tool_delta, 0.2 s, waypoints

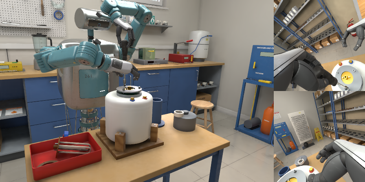R -36 153 837, 20 57 80, 97 0 -24, 45, tips 15 17 124, 21 77 126, 4 77 125. L -61 29 1018, 2 100 0, -89 2 45, 22, tips 16 -28 124, 20 -67 125, 4 -63 125. Base. Camera 1243, 1 26 97, 100 -3 0

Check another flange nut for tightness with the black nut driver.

R500500500500500500501t500500500i500500500m500500500 L500500501500500500485t503470488i500520493m500510496 B500500500
